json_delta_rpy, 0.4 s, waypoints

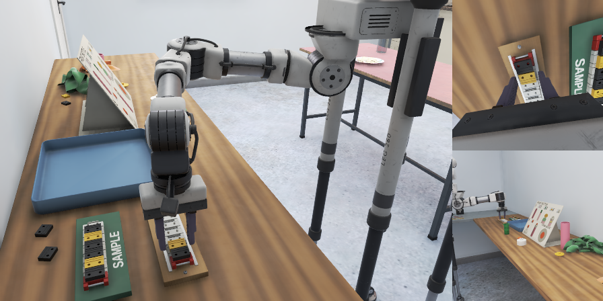R 668 308 40, 0 0 -100, 99 10 0, 43. Base. Camera 696 867 501, -19 -87 -44, -98 21 0

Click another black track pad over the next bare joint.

{"arm": {"position": {"x": 11.6, "y": -2.4, "z": 25.6}, "rotation": {"roll": -0.1, "pitch": -0.5, "yaw": 4.3}, "grip": 0.47}, "base": {"forward": 0.0, "left": -0.2, "turn_left": 0.0}}
